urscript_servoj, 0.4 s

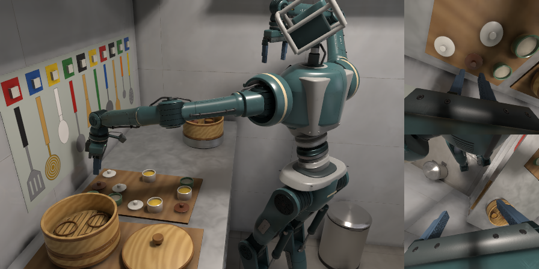R joints 146 30 -95 108 -37 97 -101, 277 -79 451, 0 0 -100, 0 100 0, 110. L joints 83 72 -100 47 -86 69 -145, 437 694 89, 8 15 -98, -86 52 1, 31. Torso joints 452. Base. Camera -638 1001 711, 73 -55 -41, -60 -80 1
servoj([2.5443, 0.5238, -1.6664, 1.8807, -0.6466, 1.6933, -1.7652]) # right
rq_move(0) # right
servoj([1.4567, 1.2490, -1.7518, 0.8127, -1.5016, 1.1960, -2.5374]) # left
rq_move(184) # left
set_torso([0.452])
set_base([0.000, 0.000, 0.0000])

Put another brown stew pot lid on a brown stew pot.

servoj([1.3607, 1.2150, -1.7499, 0.7588, -1.4479, 1.1174, -2.5607]) # left
set_base([0.000, 0.000, 0.0003])
